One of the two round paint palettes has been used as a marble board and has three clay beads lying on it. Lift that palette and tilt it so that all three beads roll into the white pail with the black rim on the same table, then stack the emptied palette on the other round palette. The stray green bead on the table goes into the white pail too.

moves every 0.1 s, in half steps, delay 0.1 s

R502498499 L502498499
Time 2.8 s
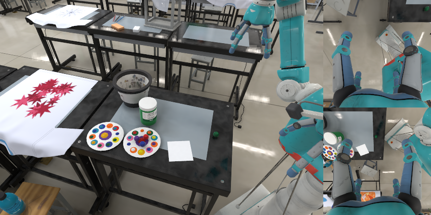C544 R572569399500600499546499411126t500427623i572500623m500572623r428500623e619549441 L579583302499600500453500588126t500573623i573500623m500427623r427500623e646548282

R502502499 L500502500
R500510500e503510497 L500510500e493516483
R501522502e501524496 L501522502e488534472
R500532500e499538498 L500534500e486546473
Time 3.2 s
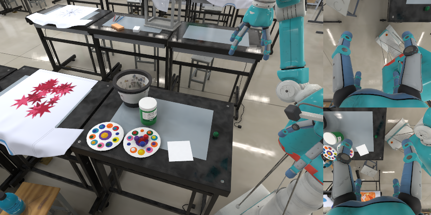C544 R572571399500600499546499411126t500427623i572500623m500572623r428500623e620550440 L579585302499600500453500588126t500573623i573500623m500427623r427500623e646549281

R500542500e496544501 L500542500e488548472
R500552500e497546505 L500552500e488550470
R500550500e497546505 L502550499e489548474
R500542500e496544501 L502542499e490548480
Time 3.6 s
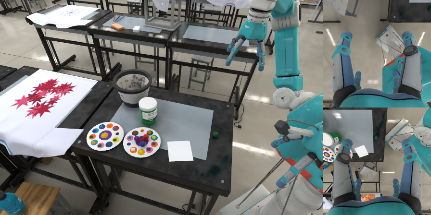C544 R571581398501600499547499411126t500427623i572500623m500572623r428500623e619559441 L578596301500600500453500588126t500573623i573500623m500427623r427500623e643559275

R501538502e498544499 L500538500e489548484
R502538501e498544499 L501538502e490548486
R502540499e496544499 L502540501e490548486
R500540500e496544499 L502540499e489548484
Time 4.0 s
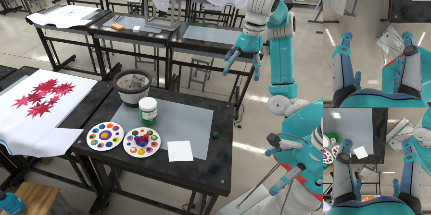C544 R571590398501600499547499411126t500427623i572500623m500572623r428500623e619569441 L578605301500600500452500588126t500573623i573500623m500427623r427500623e641570271

R500542500e496544501 L500542500e489550482
R502542501e496544501 L500542500e489548484
R502538501e496544499 L502538501e490548486
R502536501e496544499 L502536501e488548487
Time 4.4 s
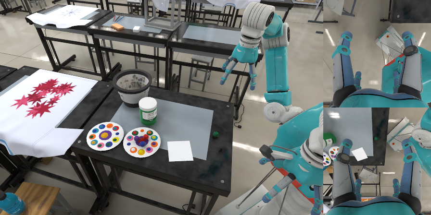C544 R571600398501600499547499412126t500427623i572500623m500572623r428500623e618579441 L578615301500600500452500588126t500573623i573500623m500427623r427500623e639580267

R502540499e496544501 L502538501e488550485
R499544498e494544500 L502538499e487550483
R493544498501500498500e488542495 L502536501e485550483
R491536496e485538490 L502528501e486548487
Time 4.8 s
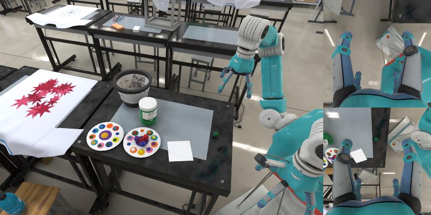C544 R571610398501600499547499412126t500427623i572500623m500572623r428500623e617589441 L578624301500600500452500588126t500573623i573500623m500427623r427500623e636591264

R493524496501500498500e489532489 L502516501e488542493
R498510499 L505502503e490526494
hold
R502498501
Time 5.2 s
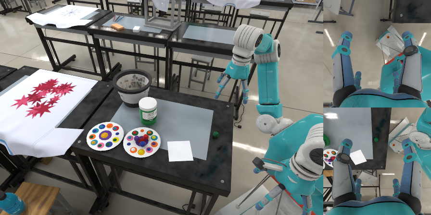C544 R569614397502600500547499412126t500427623i572500623m500572623r428500623e615596440 L579627302500600500452500588126t500573623i573500623m500427623r427500623e634599262

L500502500
hold
hold
R501498502
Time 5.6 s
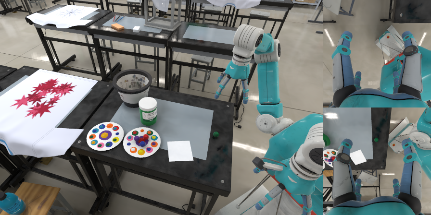C544 R569614397502600500547499412126t500427623i572500623m500572623r428500623e615595440 L579627302500600500452500588126t500573623i573500623m500427623r427500623e633599262

R498496507496496501500
R492496515493492504500e499510513
R485494523491488506500e503512518
R481494530488486508500e500518523
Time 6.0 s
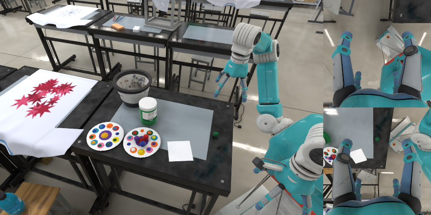C544 R568614400501600497550497414126t500427623i572500623m500572623r428500623e615596441 L579627302500600500452500588126t500573623i573500623m500427623r427500623e633600262

R475494538484480511500e498524532
R468496544483476513500e497530536
R463498547482472517500e494534537
R458502551482468519500e490540540
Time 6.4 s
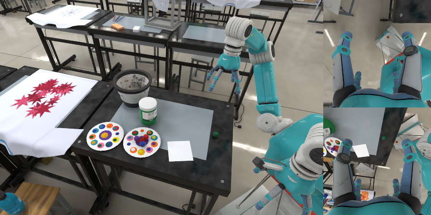C544 R561614408494599484564492423126t500427623i572500623m500572623r428500623e615601447 L579627302500600500452500588126t500573623i573500623m500427623r427500623e633600262

R453508554483464521500e484544540
R448512554484462523500e479546539
R443518549486458526500e474550534
R435522543489454530500e467550530
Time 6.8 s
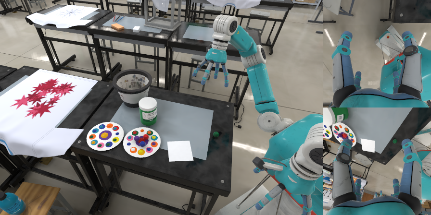C544 R550616418484594468583495445126t500427623i572500623m500572623r428500623e611611456 L579627302500600500452500588126t500573623i573500623m500427623r427500623e633600262

R431526535492452531500e461550523
R426528526495450535500e457548516
R425532514499450535500e453544509
R421530501504448536500e448538500
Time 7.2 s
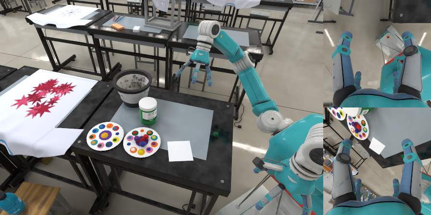C544 R534623425476586456596515479126t500427623i572500623m500572623r428500623e603621461 L579627302500600500452500588126t500573623i573500623m500427623r427500623e633600262

R423526490509446539500e444530492
R424522479513446540500e446524486
R428516470517448541500e447516479
R432510463519448540500e449510472
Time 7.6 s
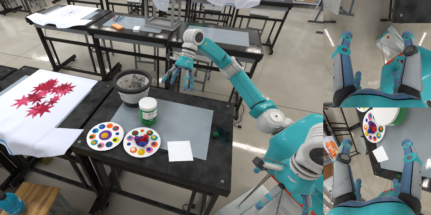C544 R517629421471582451589542519126t500427623i572500623m500572623r428500623e591628460 L579627302500600500452500588126t500573623i573500623m500427623r427500623e633599262

R439502459521450540500e455500471
R445496457525452539500e462492469
R451488455528454540500e462490467
R457482456527458538500e471486469
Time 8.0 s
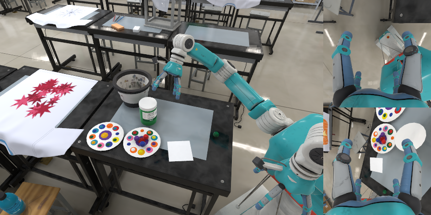C544 R504629412466582454559557557126t500427623i572500623m500572623r428500623e580629453 L579627302500600500452500588126t500573623i573500623m500427623r427500623e633600262

R462480461528462534500e477480469
R470472465527466532500e481478470
R477472469524470529500e484480473
R481474476521476525500e488482478
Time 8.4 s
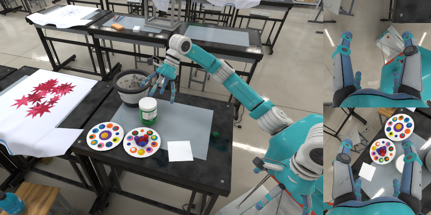C544 R495625403458581460525553581126t500427623i572500623m500572623r428500623e574625446 L579627302500600500452500588126t500573623i573500623m500427623r427500623e633600262

R486476481518480520500e491484482
R491478484514484515500e496484485
R493484489511490511500
R496490495506494507500
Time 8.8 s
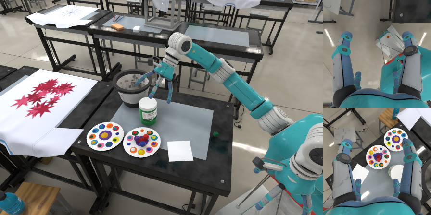C544 R492620399452580464507545589126t500427623i572500623m500572623r428500623e572621441 L579627302500600500452500588126t500573623i573500623m500427623r427500623e633600262

R500494500503498503500
R502496501
hold
hold
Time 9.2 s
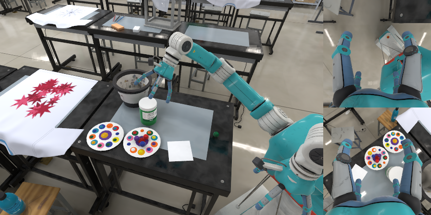C544 R492619399451580465504542590126t500427623i572500623m500572623r428500623e572620441 L579627302500600500452500588126t500573623i573500623m500427623r427500623e633600262

hold
hold
R502496501
R502494501
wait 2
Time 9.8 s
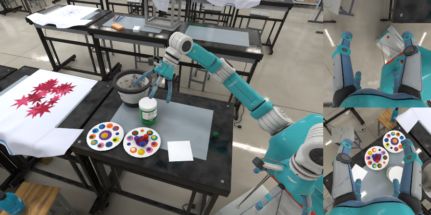C544 R492619399451580465504543590126t500427623i572500623m500572623r428500623e572620441 L579627302500600500452500588126t500573623i573500623m500427623r427500623e633600262

hold
R502512499
R502530499
R500554500499500498500
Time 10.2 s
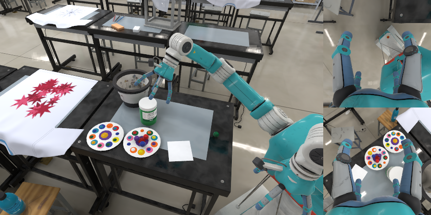C544 R492621399451580465504542590126t500427623i572500623m500572623r428500623e572621441 L579627302500600500452500588126t500573623i573500623m500427623r427500623e633600262

R499572496
R498586494
R499590496501500498500
R499592496
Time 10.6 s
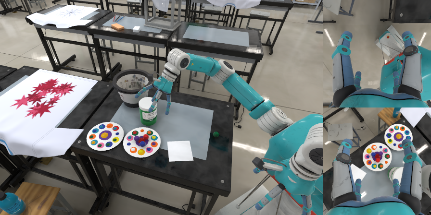C544 R491638398452580465505542591126t500427623i572500623m500572623r428500623e575626447 L579627302500600500452500588126t500573623i573500623m500427623r427500623e633600262

R498592494
R497590497
R499584498501500498500
R502576499
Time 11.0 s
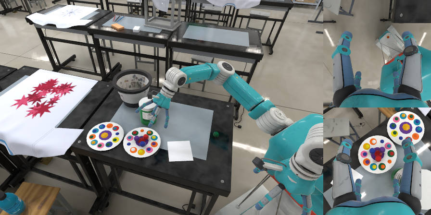C544 R490659397452581466505542591126t500427623i572500623m500572623r428500623e577630451 L579627302500600500452500588126t500573623i573500623m500427623r427500623e633600262

R504564499
R505544503
R505524503
R502508501
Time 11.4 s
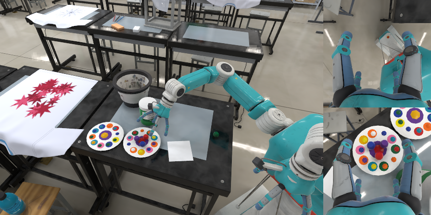C544 R491672397453582466505541591126t500427623i572500623m500572623r428500623e578633453 L579627302500600500452500588126t500573623i573500623m500427623r427500623e633600262

hold
R502498501
hold
R502498499
R500506500
R499516498500502500500
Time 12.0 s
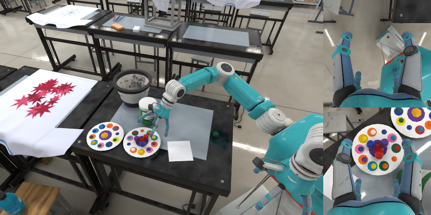C544 R491673397453582466505541591126t500427623i572500623m500572623r428500623e578633453 L579627302500600500452500588126t500573623i573500623m500427623r427500623e633600262

R497526497500504500500
R494530493498504501500
R487522489
R481510482500502500500e480494481
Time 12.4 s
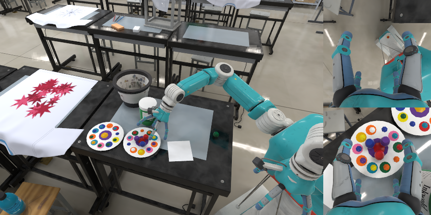C544 R490678396452581467507541591126t500427623i572500623m500572623r428500623e577633453 L579627302500600500452500588126t500573623i573500623m500427623r427500623e633600262

R475502469
R471500456
R469500446
R471498439m500497501
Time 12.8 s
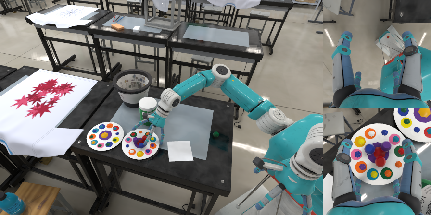C544 R484680390452582468508541591126t500427623i572500623m500574622r428500623e571633447 L579627302500600500452500588126t500573623i573500623m500427623r427500623e633600262

R474498443
R477498452
R483498467m500497501
R490498480m500497501
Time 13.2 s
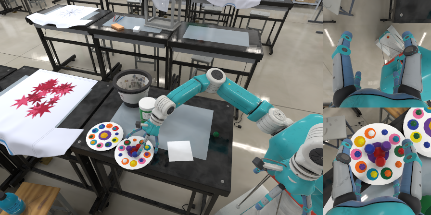C544 R478680378452582468508541591126t500427623i572500623m500574623r428500623e563633438 L579627302500600500452500588126t500573623i573500623m500427623r427500623e633600262

R498494492
R501488498m500497501
R505470503
R507452504t500501500i499500500m500497501r501500500
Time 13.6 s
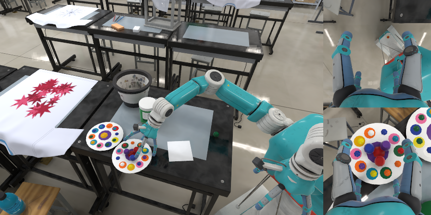C544 R477679375452582468508541591126t500427623i572500623m500572623r428500623e562633435 L579627302500600500452500588126t500573623i573500623m500427623r427500623e633600262

R506436500501502502500m500501500
R502434493499508504500t500503500i497500500m500499500r503500500
R501450481500516508500t500505502i493500503m500493502r507500503
R503472474501524512500t500503500i498500500m500498500r503500500
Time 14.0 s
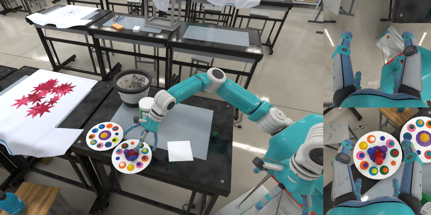C544 R478667375450581469510541591126t500429623i571500623m500571624r429500623e563630435 L579627302500600500452500588126t500573623i573500623m500427623r427500623e633600262

R504488470500530516500t500504501i493500502m500494502r507500502e498482486
R504496468500532516500t500512502i481500503m500482503r519500503
R505498465500532516500t500502499i499500498m500499498r501500498
R505500465500532516500t500500498i503500497m500503497r497500497
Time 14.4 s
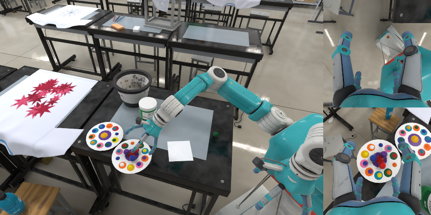C544 R477664369436575481524542587113t500436625i562500626m500562626r438500626e562626432 L579627302500600500452500588126t500573623i573500623m500427623r427500623e633599262

R504502468500534516500t500498498i506500497m500506497r494500497
R502500468500534516500t500502499i500500498m500500498r500500498
R503500466501534518500t500505500i497500500m500497500r504500500
R503500466501534518500t500506500i496500500m500496500r504500500
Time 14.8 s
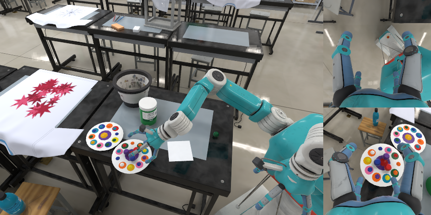C544 R478664362424566499539546580111t500438623i562500623m500562623r438500623e558625424 L579627302500600500452500588126t500573623i573500623m500427623r427500623e633600262

R502500468500534516500t500505500i495500500m500495500r504500500
R502500468500534516500t500505501i491500501m500491501r509500501
R501502466500534516500t500499500i498500500m500498500r502500500e485500423
R501502466500532516500t500501500i496500500m500496500r504500500
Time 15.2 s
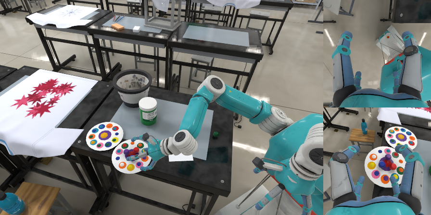C544 R478664355419555519551552568099t500444623i556500623m500556623r444500623e554625410 L579627302500600500452500588126t500573623i573500623m500427623r427500623e633599262

R501498466501532518500t500501499i497500499m500497499r503500499
R502500468501534518500t500507500
R499500467501534518500t500504500i496500500m500496500r504500500
R499502467503532518500t500507500i495500500m500495500r505500500
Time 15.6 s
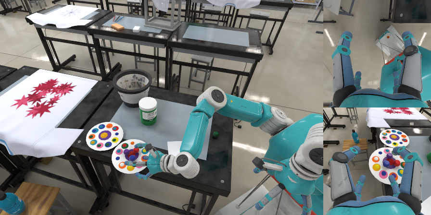C544 R478665348419544540559559554093t500446623i552500623m500552623r448500623e552627392 L579627302500600500452500588126t500573623i573500623m500427623r427500623e633600262

R502512470505530519500t500507500i495500500m500495500r505500500
R505524474510526520500i492500500m500492500r509500500
R508538475515520523500t500508500i495500500m500495500r505500500
R510550476519514526500t500507500i492500500m500492500r508500500
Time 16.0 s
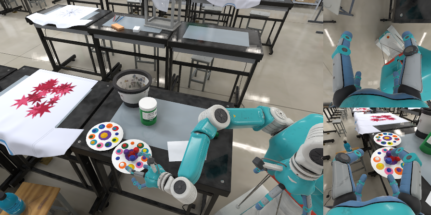C544 R478667342425530559561566543079t500454623i546500623m500547623r454500623e552635373 L579627302500600500452500588126t500573623i573500623m500427623r427500623e633600262

R511556480521512525500t500506500i495500500m500495500r505500500
R510554483521512523500t500505500i495500500m500495500r505500500
R507540488515508517500t500505500i495500500m500495500r505500500
R506524490509504512500t500505500i495500500m500495500r505500500
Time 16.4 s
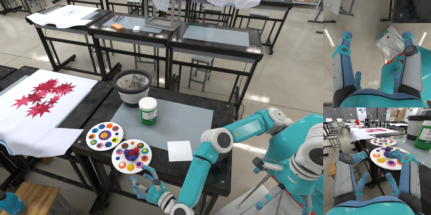C544 R480679337428507569553570548065t500462623i540500623m500540623r461500623e555650359 L579627302500600500452500588126t500573623i573500623m500427623r427500623e633600262

R503510497506502507500i495500500m500495500r505500500
Rt500505499i493500499m500493499r507500499
Rt500510497i486500496m500486496r514500496
R502496501t500499500i499500500m500499500r501500500
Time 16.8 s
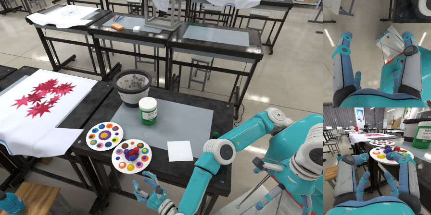C544 R481682336430500571550571550054t500467623i534500623m500534623r467500623e557656354 L579627302500600500452500588126t500573623i573500623m500427623r427500623e633600262

Rt500497501r497500501
R501496502t500496501i505500502m500505502r495500502
R498502509
R496508516
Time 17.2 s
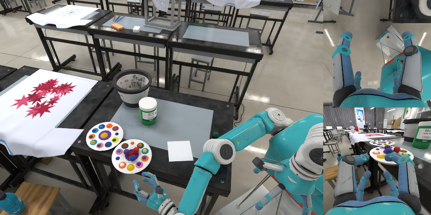C544 R481682336430500571550571550051t500468623i532500623m500532623r469500623e557656355 L579627302500600500452500588126t500573623i573500623m500427623r427500623e633600262

R491516527t500505499i493500498m500493498r507500498
R485518537t500503500i497500500m500497500r502500500
R482512542t500505499i492500498m500492498r508500498
R482506540t500500501i501500501m500501501r499500501
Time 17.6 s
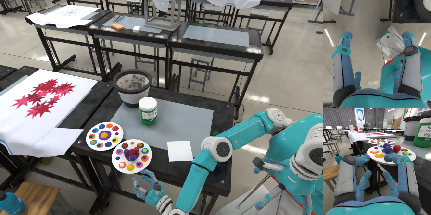C544 R479686342430500571550570550044t500471622i528500622m500528622r472500622e555657359 L579627302500600500452500588126t500573623i573500623m500427623r427500623e633600262

R483500536
R484498533
R488496526
R493496519
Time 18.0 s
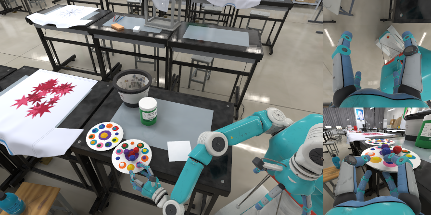C544 R475687349429500571550570550044t500471623i529500623m500529623r472500623e552656364 L579627302500600500452500588126t500573623i573500623m500427623r427500623e633600262

R497496511500502500500
hold
Rm500504501
Rt500505500i496500500m500499501r504500500
